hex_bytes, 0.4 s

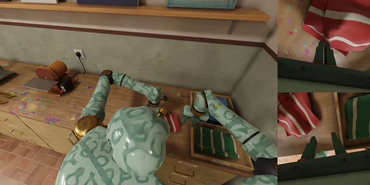R 264 608 401, -8 99 9, 95 10 -28, 38. L 88 706 521, 2 100 -1, 16 -1 -99, 4. Base. Camera 738, -1 68 73, 100 1 0

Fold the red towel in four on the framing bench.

800800800800800800A687E97FE6E4800800800FFF800800800
